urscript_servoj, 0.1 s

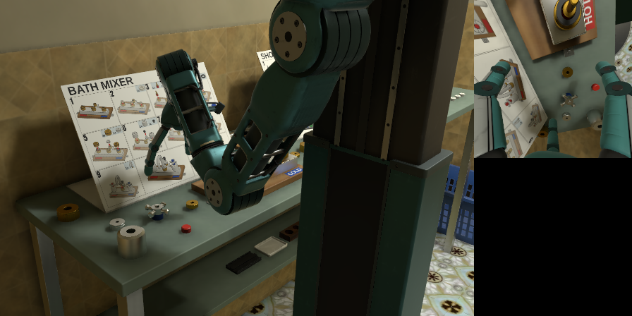R joints 98 26 116 -26 -107 -155, -25 -413 98, 0 0 -100, 75 66 0, 148, tips 0 -84 153, 73 42 153, -72 42 153. Torso joints 625. Base. Camera 620 369 526, -67 -64 -38, -69 72 1
servoj([1.7111, 0.4467, 2.0184, -0.4528, -1.8678, -2.6995])
rq_move(0)
set_thumb([0.000, -0.084, 0.153])
set_index([0.073, 0.042, 0.153])
set_middle([-0.072, 0.042, 0.153])
set_torso([0.625])
set_base([0.000, 0.000, 0.0000])

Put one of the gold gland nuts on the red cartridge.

servoj([1.7111, 0.4478, 2.0187, -0.4530, -1.8690, -2.7001])
rq_move(19)
set_thumb([0.000, -0.072, 0.153])
set_index([0.066, 0.038, 0.153])
set_middle([-0.066, 0.038, 0.153])
set_base([0.000, 0.000, -0.0003])
